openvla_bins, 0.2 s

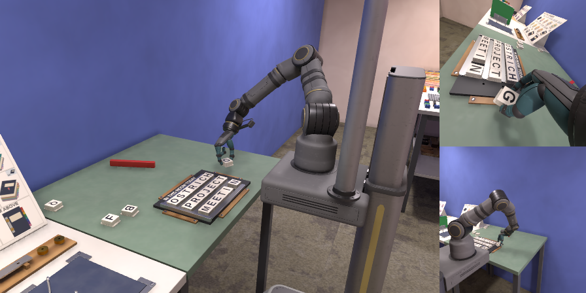R 24 55 1350, 16 98 8, -83 18 -52, 20, tips 13 16 104, 13 61 106, 6 37 53. Base. Camera 587, 3 -93 -35

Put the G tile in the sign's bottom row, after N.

149 142 104 130 78 107 15 128 126 128 128 129 128 128 128 129 128 128 128
